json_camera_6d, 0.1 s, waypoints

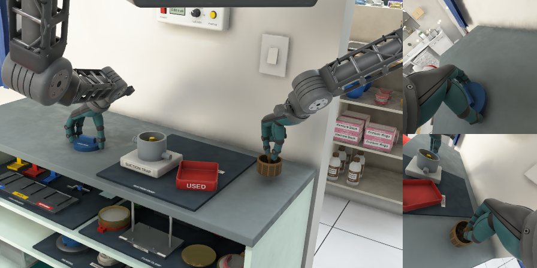R 178 48 1178, -4 92 39, -43 -37 83, 2, tips 15 35 124, 16 58 125, 6 45 63, -10 43 56. L -330 19 1360, -5 92 38, 83 25 -50, 80, tips 16 2 124, 21 -92 125, 4 -93 125, -12 -89 122. Base. Camera 1422, 4 -92 -38
{"right": {"position": [0.178, 0.048, 1.178], "rotation": [-0.904, 0.131, -0.407, -0.426, -0.366, 0.828], "gripper": 0.002, "thumb": [0.015, 0.035, 0.124], "index": [0.016, 0.058, 0.125], "middle": [0.006, 0.045, 0.063], "ring": [-0.010, 0.043, 0.056]}, "left": {"position": [-0.330, 0.019, 1.360], "rotation": [0.559, -0.289, 0.777, 0.828, 0.247, -0.504], "gripper": 0.080, "thumb": [0.016, 0.002, 0.124], "index": [0.021, -0.092, 0.125], "middle": [0.004, -0.093, 0.125], "ring": [-0.012, -0.089, 0.122]}, "base": [0.000, 0.000, 0.000]}

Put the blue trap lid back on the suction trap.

{"right": {"position": [0.177, 0.048, 1.178], "rotation": [-0.904, 0.131, -0.407, -0.426, -0.366, 0.828], "gripper": 0.000, "thumb": [0.017, 0.047, 0.121], "index": [0.018, 0.047, 0.122], "middle": [0.006, 0.045, 0.063], "ring": [-0.010, 0.042, 0.057]}, "left": {"position": [-0.330, 0.018, 1.359], "rotation": [0.566, -0.287, 0.773, 0.823, 0.249, -0.510], "gripper": 0.063, "thumb": [0.018, -0.050, 0.116], "index": [0.020, -0.066, 0.125], "middle": [0.004, -0.080, 0.124], "ring": [-0.013, -0.084, 0.122]}, "base": [0.000, 0.000, 0.000]}
